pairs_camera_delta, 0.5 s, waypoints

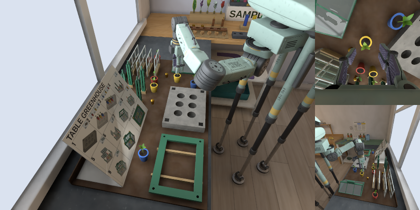R 112 -220 1135, 2 72 69, 34 65 -68, 62. Base. Camera 750, -2 -72 -69

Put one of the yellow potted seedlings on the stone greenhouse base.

position x=+6 y=+35 z=+46 rotation rx=-0.2 ry=-0.1 rz=+0.0
